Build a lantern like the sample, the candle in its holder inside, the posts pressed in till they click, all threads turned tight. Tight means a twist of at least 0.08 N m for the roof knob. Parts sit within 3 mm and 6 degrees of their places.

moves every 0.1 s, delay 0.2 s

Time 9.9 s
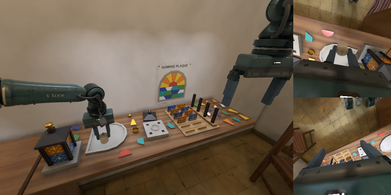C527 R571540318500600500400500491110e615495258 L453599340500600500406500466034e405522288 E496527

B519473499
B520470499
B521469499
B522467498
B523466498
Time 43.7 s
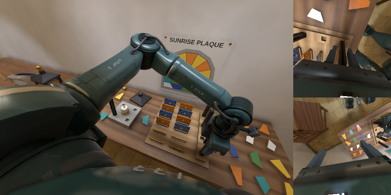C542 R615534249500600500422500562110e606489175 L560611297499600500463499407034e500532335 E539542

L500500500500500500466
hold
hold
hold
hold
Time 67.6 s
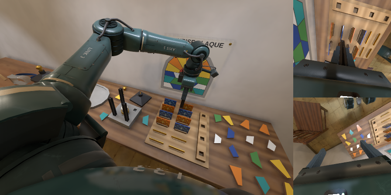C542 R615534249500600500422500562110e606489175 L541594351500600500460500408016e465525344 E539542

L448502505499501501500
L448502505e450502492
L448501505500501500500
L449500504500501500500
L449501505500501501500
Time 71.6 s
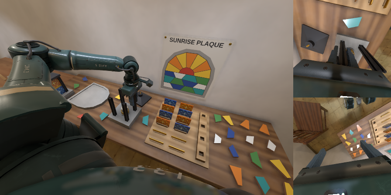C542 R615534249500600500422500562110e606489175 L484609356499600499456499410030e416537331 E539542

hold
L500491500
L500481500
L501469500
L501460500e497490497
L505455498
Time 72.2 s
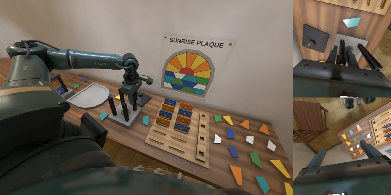C542 R615534249500600500422500562110e606489175 L484601356499600499457499410030e415536330 E539542

L512457496500500500490
L527475494500499500500
L541494491500498501500
L549505489500498501500
L550508488500498500500e544486518
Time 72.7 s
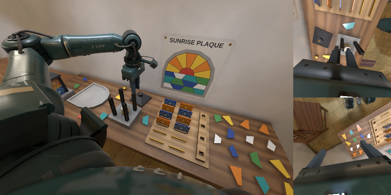C542 R615534249500600500422500562110e606489175 L495585353499600500458499409020e423529334 E539542

L548510488e545489515
L547514489500498499500e544492512
L542523491500498499500e542501510
L535532492
L523539495500498500500
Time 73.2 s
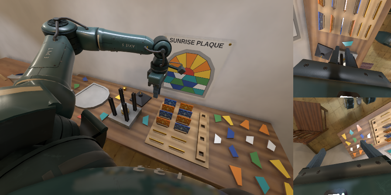C542 R615534249500600500422500562110e606489175 L520592348499600499461499408020e447524343 E539542

L512540497
L504533500500499499500
L501522501
L500513500
L500507500
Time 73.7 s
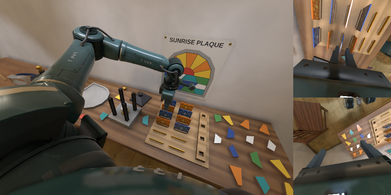C542 R615534249500600500422500562110e606489175 L527610346499600499463499407020e456531345 E539542

L500503500
hold
hold
hold
hold
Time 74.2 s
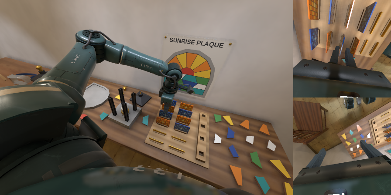C542 R615534249500600500422500562110e606489175 L527612346499600499463499407020e456532345 E539542

L500506500
L499512500
L499514500
L500512500
L500508500
L500505500
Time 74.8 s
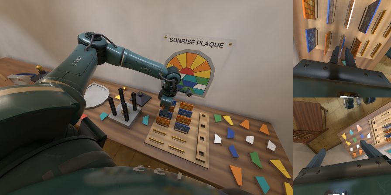C542 R615534249500600500422500562110e606489175 L527617346499600499463499407020e457535345 E539542

hold
hold
L500499500500500500480
hold
hold
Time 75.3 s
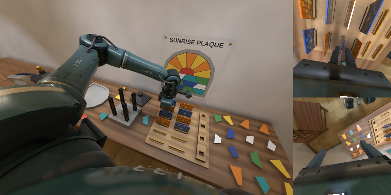C542 R615534249500600500422500562110e606489175 L527618346499600499463499407012e457535345 E539542

hold
L500500500
hold
hold
L500490500e500491499
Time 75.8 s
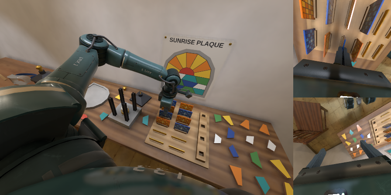C542 R615534249500600500422500562110e606489175 L527618346499600499463499407003e457535345 E539542

L499479500500498500500e497488499
L498468499500492500500e492485498
L495462500500485500500
L491461501500481500500
L485461502500480501500
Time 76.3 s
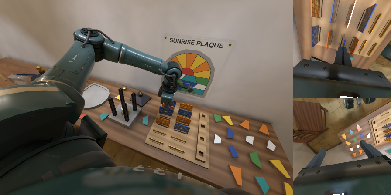C542 R615534249500600500422500562110e606489175 L526604346500600499477499403003e454529344 E539542

L478465503500480501500
L472469504500481500500
L467475505500481500500
L465479505500481501500
L464481505500480501500
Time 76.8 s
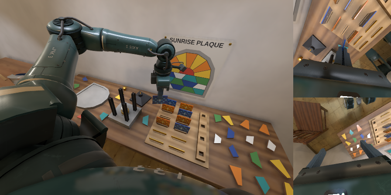C542 R615534249500600500422500562110e606489175 L512587348500600500514500401003e439524341 E539542

L463481505500480500500
L462482506500481500500
L462482506500481501500
L462482505500480501500
L463482505500480501500
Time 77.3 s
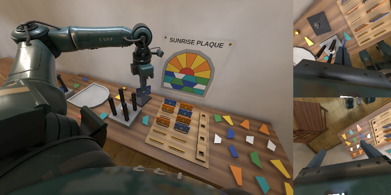C542 R615534249500600500422500562110e606489175 L494578351500600500545500411003e421527333 E539542

L463482506500481500500
L463482506500481500500
L462484506500481501500
L462488506500481501500
L467503505500480500500
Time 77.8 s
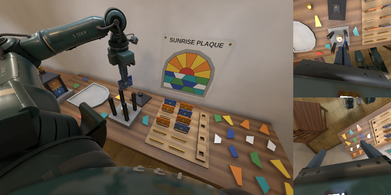C542 R615534249500600500422500562110e606489175 L473569353500600500574500432003e408534324 E539542

L474519504500481501500
L485525503500486501500
L495522501500492500500
L500515500
L501509500
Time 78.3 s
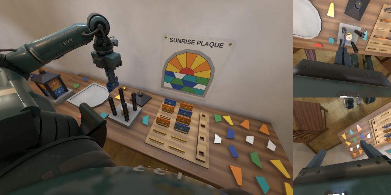C542 R615534249500600500422500562110e606489175 L462577355499600500590500456003e401541317 E539542

L501504500500500500500
L500502500
hold
hold
hold
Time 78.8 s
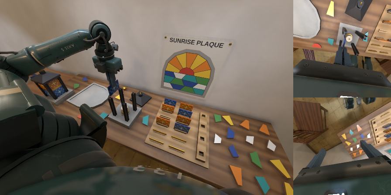C542 R615534249500600500422500562110e606489175 L462579355500600500590500456003e401542316 E539542

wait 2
L501504501
L501507501
L501508501
L500507500
L500505500
L500502500
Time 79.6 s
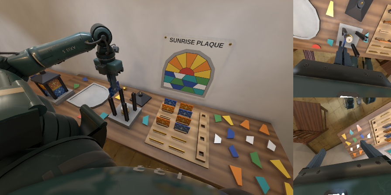C542 R615534249500600500422500562110e606489175 L463582355499600500590500456003e401542316 E539542

hold
hold
L500508500
L500517500
L500524500
L500528500e498506497
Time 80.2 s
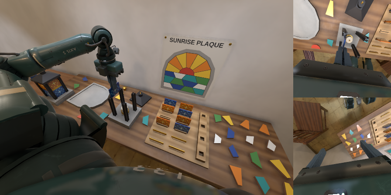C542 R615534249500600500422500562110e606489175 L463586355499600500590500456003e400542316 E539542

L500531500
L500531500
L500531500
L500530500
L500526500
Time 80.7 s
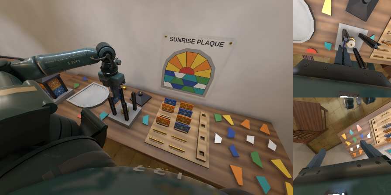C542 R615533249500600500422500562110e606489175 L462601355499600500590500456003e400543315 E539542

L500520500
L500514500
L500509500
hold
L500501500
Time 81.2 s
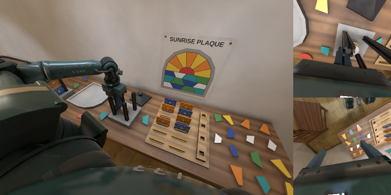C542 R615533249500600500422500562110e606489175 L462611355499600500590500456003e400543316 E539542

hold
hold
L500501500500500500512
hold
hold
hold
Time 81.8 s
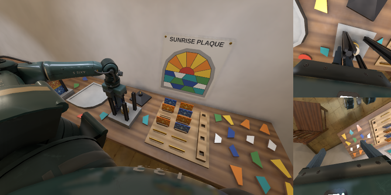C542 R615533249500600500422500562110e606489175 L462611355499600500590500456015e400543316 E539542

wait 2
L500490500
L500479500
L500466500
L500457500
L500452500500503500500
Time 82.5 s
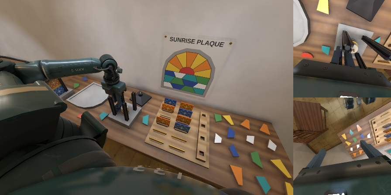C542 R615533249500600500422500562110e606489175 L462603355500600500590500456015e400543315 E539542

L502453500500507500505
L511459502500512500500
L521467504499516501500
L531482506499519501500e524479524
L539495507500519500500e527476524
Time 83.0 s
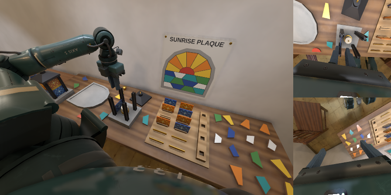C542 R615533249500600500422500562110e606489175 L469579357499600500580500439020e403539319 E539542

L541503507500519500500e529478524
L541506508500519500500e530481522
L542508507500519499500
L541507507500519499500
L541507507500519500500
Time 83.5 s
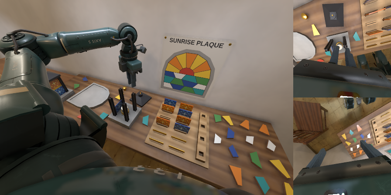C542 R615534249500600500422500562110e606489175 L491583361499600499553500415020e419529332 E539542

L542507508500519499500
L542507508501519499500
L541507508501519499500
L541507507500519500500
L541508507500519500500e541497508
